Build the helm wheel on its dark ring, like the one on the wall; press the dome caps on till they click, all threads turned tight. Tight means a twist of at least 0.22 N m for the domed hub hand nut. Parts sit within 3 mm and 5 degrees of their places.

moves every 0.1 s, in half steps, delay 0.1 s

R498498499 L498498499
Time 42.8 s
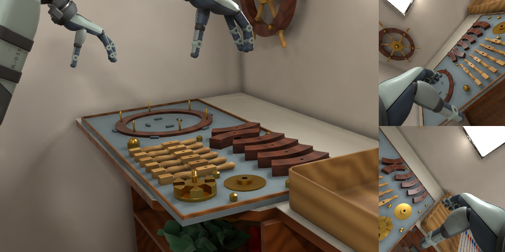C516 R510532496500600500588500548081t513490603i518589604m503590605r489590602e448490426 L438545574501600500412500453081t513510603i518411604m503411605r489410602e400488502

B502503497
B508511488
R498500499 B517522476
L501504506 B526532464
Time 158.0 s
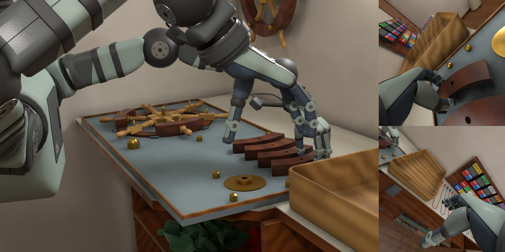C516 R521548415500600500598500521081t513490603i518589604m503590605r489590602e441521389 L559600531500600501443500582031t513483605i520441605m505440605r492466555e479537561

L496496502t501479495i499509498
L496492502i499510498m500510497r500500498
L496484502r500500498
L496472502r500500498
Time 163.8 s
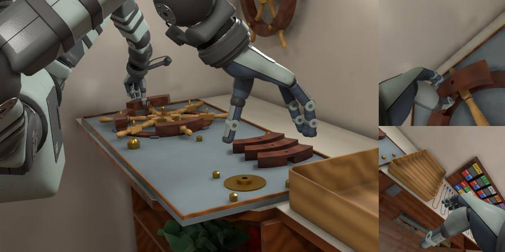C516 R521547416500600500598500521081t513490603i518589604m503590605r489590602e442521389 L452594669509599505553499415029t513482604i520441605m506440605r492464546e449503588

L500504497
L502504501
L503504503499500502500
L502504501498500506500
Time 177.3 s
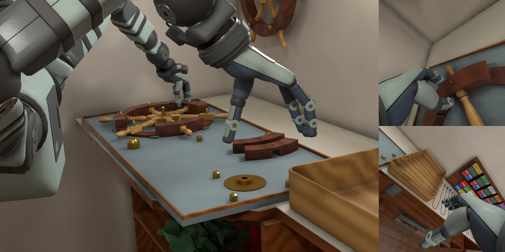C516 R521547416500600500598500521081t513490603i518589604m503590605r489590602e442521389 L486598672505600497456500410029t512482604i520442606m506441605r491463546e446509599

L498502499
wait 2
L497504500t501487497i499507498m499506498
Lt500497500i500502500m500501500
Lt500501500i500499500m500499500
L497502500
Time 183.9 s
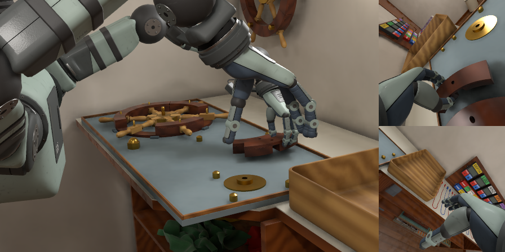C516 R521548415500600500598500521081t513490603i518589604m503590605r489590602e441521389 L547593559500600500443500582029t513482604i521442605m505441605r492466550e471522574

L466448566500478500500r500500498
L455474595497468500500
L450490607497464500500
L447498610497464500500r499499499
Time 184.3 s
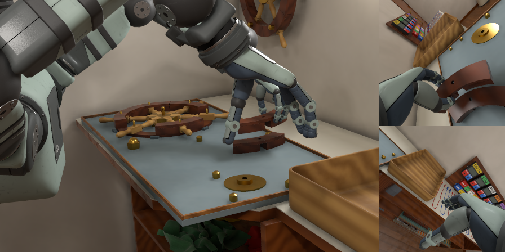C516 R521548415500600500598500521081t513490603i518589604m503590605r489590602e441521389 L540584573500600499429501571029t513482604i521442605m505441605r492466548e462511578

L449500608497464500500
L449502608499462502500
L449502608499462502500e473488529
L449500608497464503500e475492534
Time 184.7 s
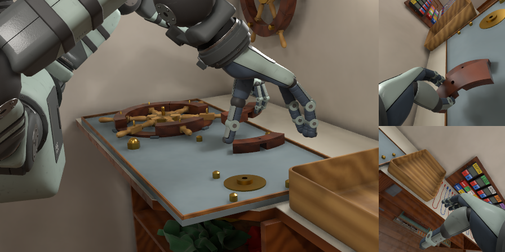C516 R521548416500600500598500521081t513490603i518589604m503590605r489590602e441521389 L529584596500600497413502549029t513482604i521442605m505441605r491465547e455506584

L450500607496464502500e474496538
L450500607499464502500
L449500608499462502500
L449500608497462503500
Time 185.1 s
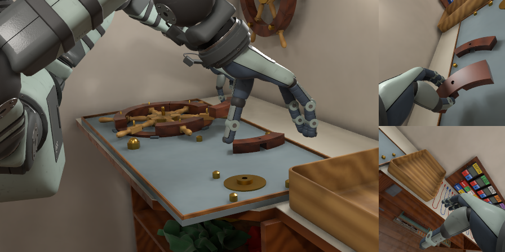C516 R521548416500600500598500521081t513490603i518589604m503590605r489590602e441521389 L519585618500600495403501525029t513482604i521442605m505441605r491465547e449505592

L450500607497464503500
L454504599499466502500
L458510588499470502500
L469518562499478502500
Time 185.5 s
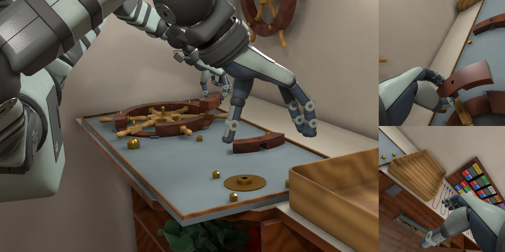C516 R521547416500600500598500521081t513490603i518589604m503590605r489590602e442521389 L509586639500600493400500499029t513482604i521442605m505441605r491465547e443508600

L483526533
L495522509500496500500
L500510500
hold
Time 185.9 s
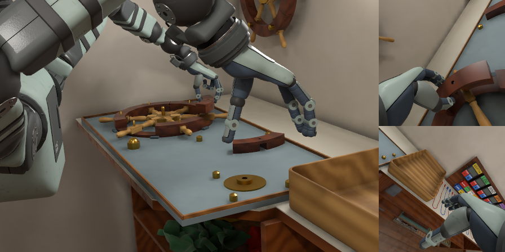C516 R521547416500600500598500521081t513490603i518589604m503590605r489590602e442521389 L506590646500600492400499491029t513482604i521442605m505441605r491465547e443510603

hold
hold
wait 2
L498498496
hold
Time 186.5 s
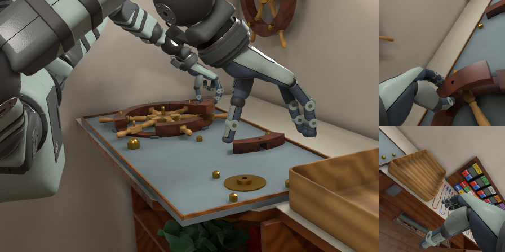C516 R521547416500600500598500521081t513490603i518589604m503590605r489590602e442521389 L506590646500600492400499491029t513482604i521442605m505441605r491465547e443510603

hold
hold
L497500500
L497506500498502499500
L497510500497502497500
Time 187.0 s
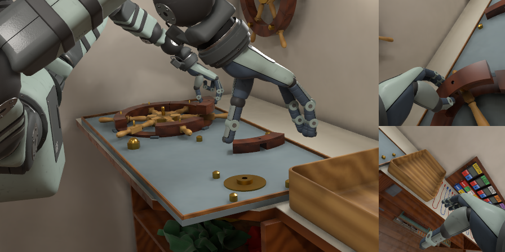C516 R521547416500600500598500521081t513490603i518589604m503590605r489590602e442521389 L506591645500600492400499491029t513482604i521442605m505441605r491465547e443510603

L497510500497502497500
L496508502
L493504502497500500500
L490504502497500500500t501479495i498512497m500509498r500499499
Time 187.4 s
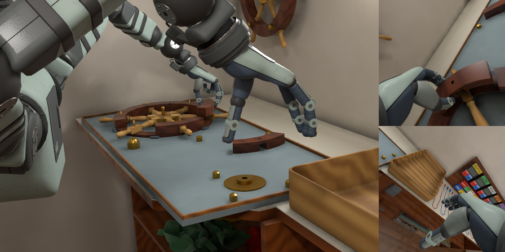C516 R521547416500600500598500521081t513490603i518589604m503590605r489590602e442521389 L506593646501600490400500492029t513482604i521442605m505441605r491465547e443512605

L490504502497500500500
L493504502
L496504499
L497502495
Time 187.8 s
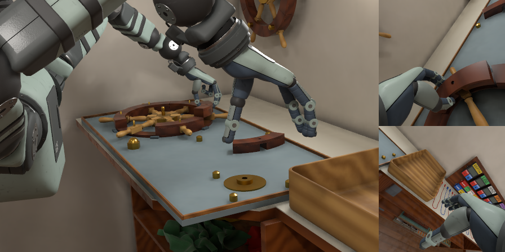C516 R521547416500600500598500521081t513490603i518589604m503590605r489590602e442521389 L505594646501599489400500492029t512482605i520442606m505440606r491464546e442513606

L498504493503500500500
L498504496508500499500
L497508497508500499500
L498508499507500498500
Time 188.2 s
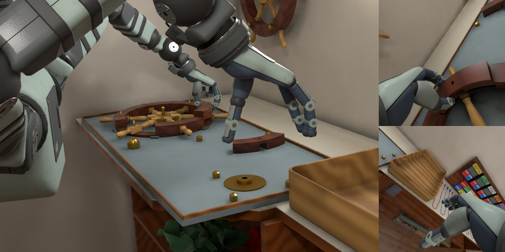C516 R521547416500600500598500521081t513490603i518589604m503590605r489590602e442521389 L504595645501600492400500492029t512482605i520442606m505441606r491464546e444512604

L498510499
L498510499
L498510499
L498506499
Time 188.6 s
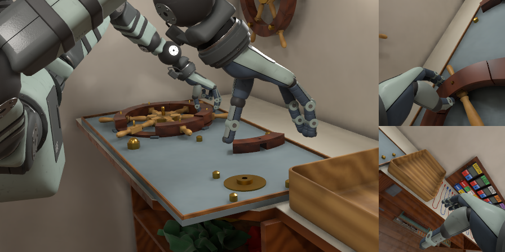C516 R521547416500600500598500521081t513490603i518589604m503590605r489590602e442521389 L505598645501600494400501492029t512482605i520442606m505441606r491464546e445512604

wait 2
L497502500t502482495i499510497m500508497
L497504500t501492499i499504499m500504499
Lt500501500i500499500m500499500
L497500500
Lt500501500i500499500m500499500
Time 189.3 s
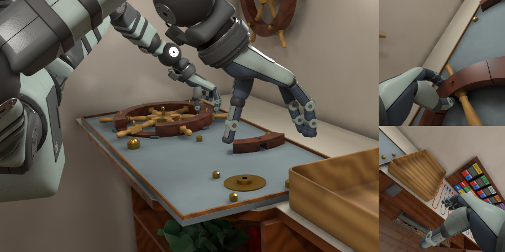C516 R521548416500600500598500521081t513490603i518589604m503590605r489590602e442521389 L505598645501600494400501492032t512484605i520440606m505439606r491464546e445513604

L499496502i500499500m500499500
L498484499t500502500i500498500m500498500
L500470497502502501500t500505500i500494500m500495500r500501502
L507452480503508500500t501507500i500492500m500493500r500502505
L517444457501516498500t501505500r501502506
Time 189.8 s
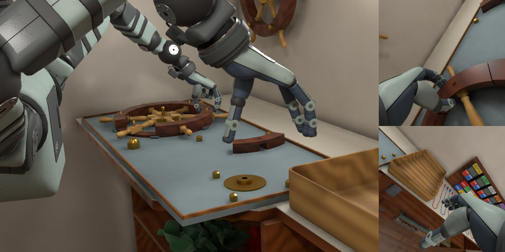C516 R521547416500600500598500521081t513490603i518589604m503590605r489590602e442521389 L505594645501600495400500493039t512487605i520437606m505436606r491464547e444510602

L533460426501530498500t501502500r501502505
L545486402503540500500r500500504
L553502390503544500500r500500503
L553504390501546498500
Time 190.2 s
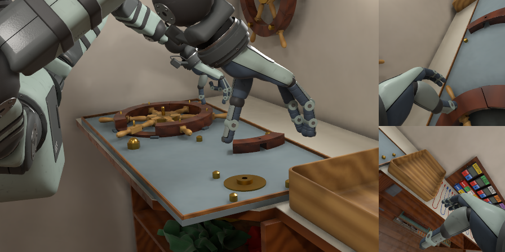C516 R521547416500600500598500521081t513490603i518589604m503590605r489590602e442521389 L513588629501600497401501516047t513490605i520432606m505431606r492466554e448507595

L551504389501546498500
L550502390501544498500
L551502389501544498500
L551502389501546498500
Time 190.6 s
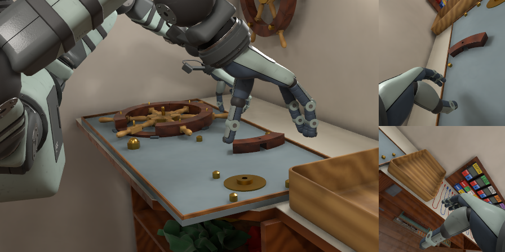C516 R521547416500600500598500521081t513490603i518589604m503590605r489590602e442521389 L524589605501600498412502547047t513490605i520432606m505431606r492466555e456509588

L551504389503546500500
L550504393503544500500
L546506401500540500500
L538508414500534500500
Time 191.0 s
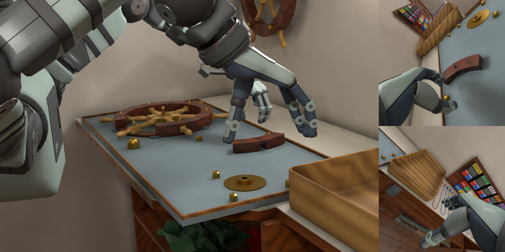C516 R521548416500600500598500521081t513490603i518589604m503590605r489590602e441521389 L536590583500600500432500573047t513490605i520432606m505431606r492466555e464516582

L523516444500522500500
L510520472501512498500
L502516491
hold
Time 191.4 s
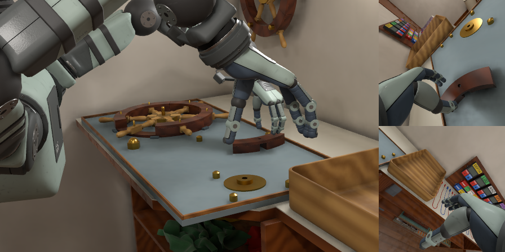C516 R521548415500600500598500521081t513490603i518589604m503590605r489590602e441521389 L541593572500600500443500582047t513490605i520432606m505431606r492466555e469521580

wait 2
L497498503
L497500503
L497506503
L496514505497500500500
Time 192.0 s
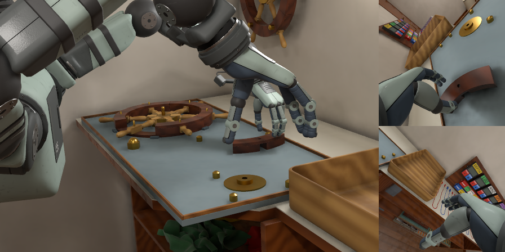C516 R521548415500600500598500521081t513490603i518589604m503590605r489590602e441521389 L541594572500600500443500582047t513490605i520432606m505431606r492466555e469522580

L496522505
L496526502
L497524500
L497518500
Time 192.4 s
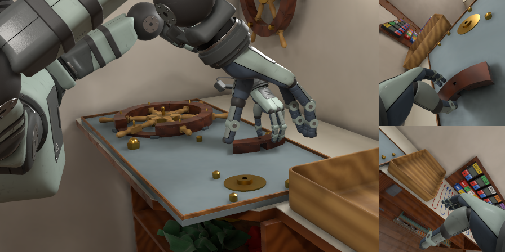C516 R521548416500600500598500521081t513490603i518589604m503590605r489590602e441521389 L541599573500600499443501582047t513490605i520432606m505431606r492466555e470524580

L496510502
hold
hold
hold
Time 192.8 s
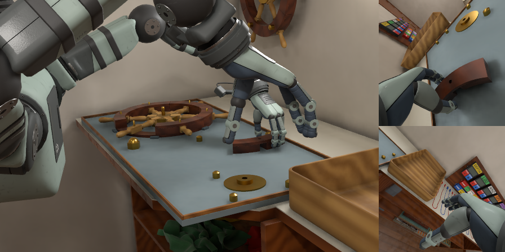C516 R521548415500600500598500521081t513490603i518589604m503590605r489590602e441521389 L541601573500600499443501582047t513490605i520432606m505431606r492466555e470525580

hold
hold
L499498502
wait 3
Lt500497500i500503500m500504500
Lt500495500i500505500m500506500
hold
Lt500495500i500506500m500506500
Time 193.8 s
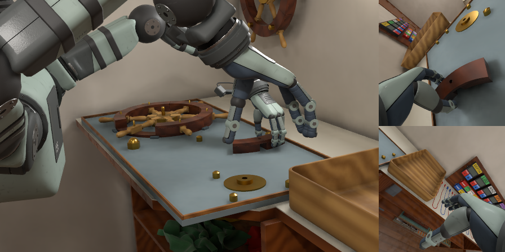C516 R521548415500600500598500521081t513490603i518589604m503590605r489590602e441521389 L541601573500600499443501582040t513488605i520435606m505435606r492466555e470525581

Lt500496500i500506500m500506500
Lt500495500i500506500m500506500
Lt500495500i500506500m500501500
Lt500499499i500502499m500502499
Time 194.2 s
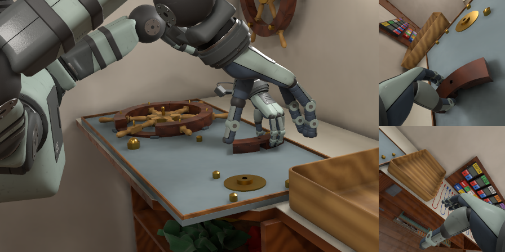C516 R521548415500600500598500521081t513490603i518589604m503590605r489590602e441521389 L541601573500600499443501582031t513484605i520441606m505440606r492466555e470525581

Lt500491498i499504499m500505498
Lt501484496i499508498m500509497r500500498
Lt502478494i499510497m499511496
Lr500500497
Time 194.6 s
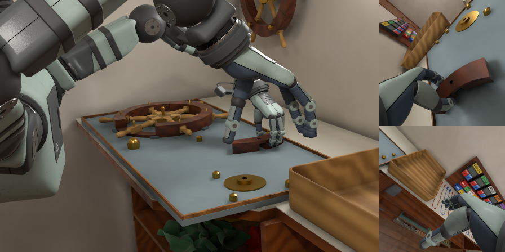C516 R521548416500600500598500521081t513490603i518589604m503590605r489590602e441521389 L541601573500600499443501582029t513483604i520442605m506441605r492466554e470525581

L496496502i499510497
L496494502r500500498
L497486500r500500498
L497474500
